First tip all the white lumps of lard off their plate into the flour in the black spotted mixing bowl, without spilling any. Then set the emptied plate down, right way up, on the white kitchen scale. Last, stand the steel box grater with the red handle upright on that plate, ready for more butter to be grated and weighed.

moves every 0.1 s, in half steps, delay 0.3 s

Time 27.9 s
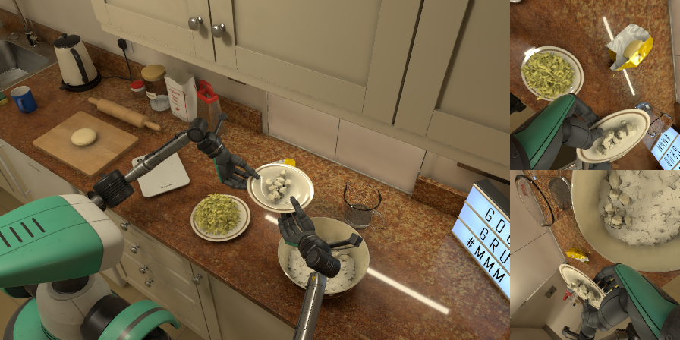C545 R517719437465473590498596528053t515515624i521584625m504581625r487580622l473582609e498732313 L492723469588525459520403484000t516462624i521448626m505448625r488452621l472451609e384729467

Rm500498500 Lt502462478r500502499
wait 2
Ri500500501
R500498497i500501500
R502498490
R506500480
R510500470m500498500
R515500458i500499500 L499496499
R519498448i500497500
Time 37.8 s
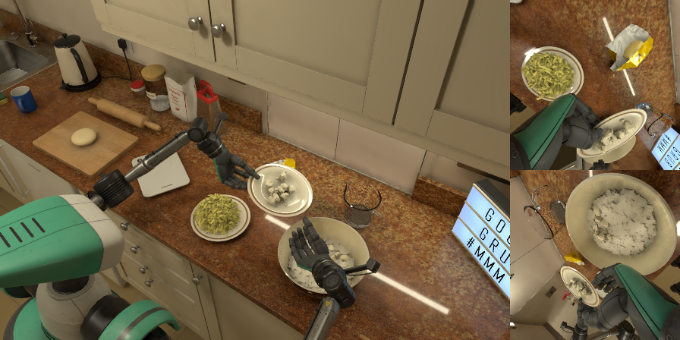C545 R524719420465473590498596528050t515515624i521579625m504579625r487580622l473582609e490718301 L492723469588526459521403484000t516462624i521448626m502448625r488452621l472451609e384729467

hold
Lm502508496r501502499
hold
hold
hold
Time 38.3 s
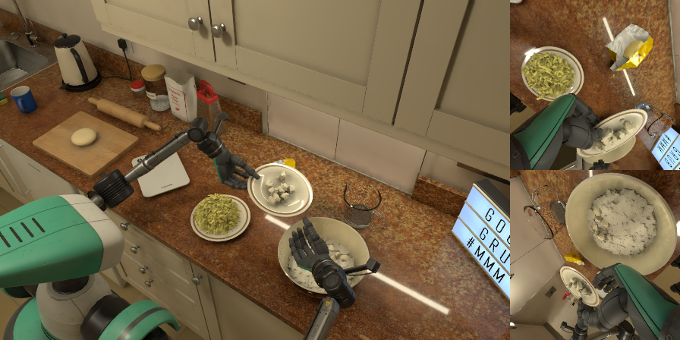C545 R524719420465473590498596528050t515515624i521579625m504579625r487580622l473582609e490718301 L492723469588526459521403484000t516462624i521448626m502448625r488452621l472451609e384729467

Lm502510495r500502499
hold
hold
hold
hold
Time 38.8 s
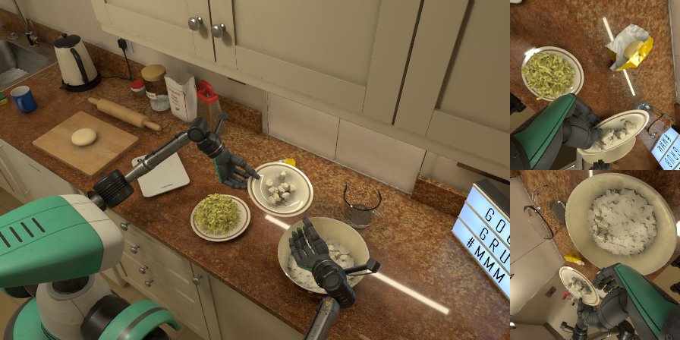C545 R524719420465473590498596528050t515515624i521579625m504579625r487580622l473582609e490718301 L492723469588526459521403484000t516462624i521448626m503447625r488451621l472451609e384729467

hold
hold
hold
hold
hold
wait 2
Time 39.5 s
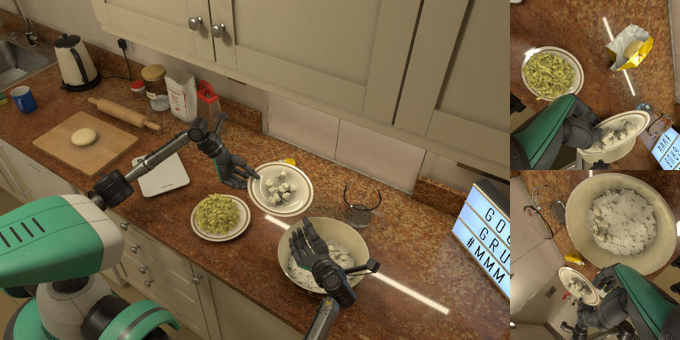C545 R524719420465473590498596528050t515515624i521579625m504579625r487580622l473582609e490718301 L492723469588525459521403484000t516462624i521448626m504447625r488451621l472451609e384729467

hold
hold
hold
hold
hold
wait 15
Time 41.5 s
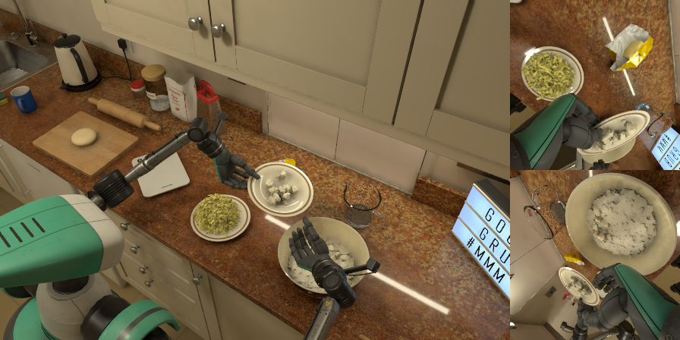C545 R524719420465473590498596528050t515515624i521579625m504579625r487580622l473582609e490718301 L492723469588525459520403484000t516462624i521448626m504447625r488451621l472451609e384729467

hold
hold
hold
hold
hold
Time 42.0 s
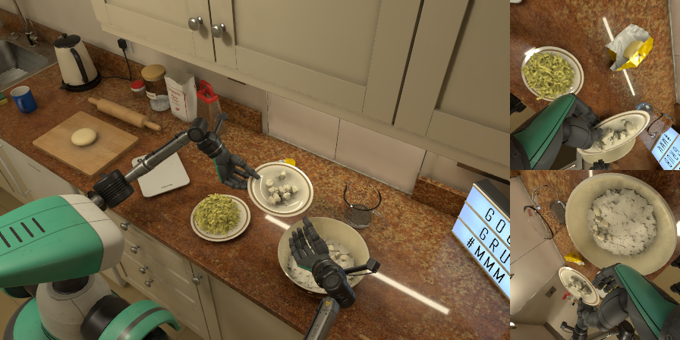C545 R524719420465473590498596528050t515515624i521579625m504579625r487580622l473582609e490718301 L492723469588525459520403484000t516462624i521448626m504447625r488451621l472451609e384729467

hold
hold
hold
Rt509507501i500510500m500510500r500510500l502501501
Rt517518501i499507501m500518501r500517499l501512497
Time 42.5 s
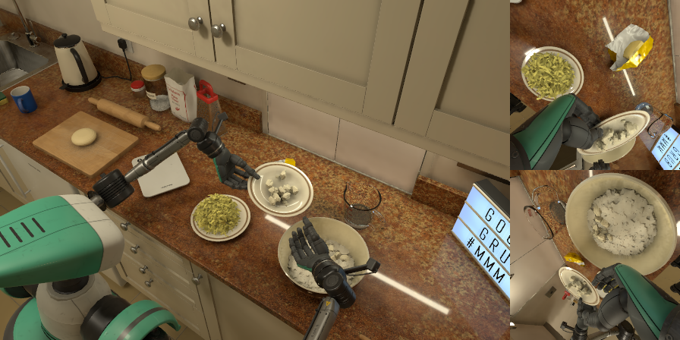C545 R524719420465473590498596528050t515515624i521579625m504579625r487580622l473582609e490718301 L492723469588525459521403484000t516462624i521448626m504447625r488451621l472451609e384729467

Rt516528495i500515499m500518500r500517499l499515496
Rt509538485i500512499m500518499r500515498l497514495
Rt503538480i501511499m500515499r500511499l496513494 Lt502460477
Rt500533476i501507499m500511499r500508499l496511494
Rt499524480i501506499r500506500l496511493
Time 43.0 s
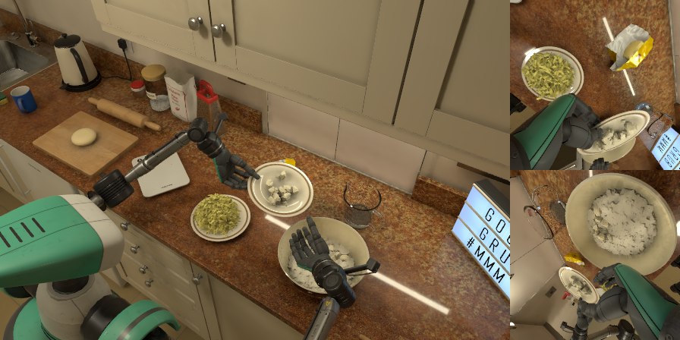C545 R524719420465473590498596528046t530531624i520589626m504595626r487596621l473592607e490718301 L492723469588525459521403484000t516462624i521448626m504447625r488451621l472451609e384729467

Ri500506499r500506499l497510493
Rr500506499l497510492
Rt502501498i500505499
Rt504500499i500505499
Rt504500499i500506498
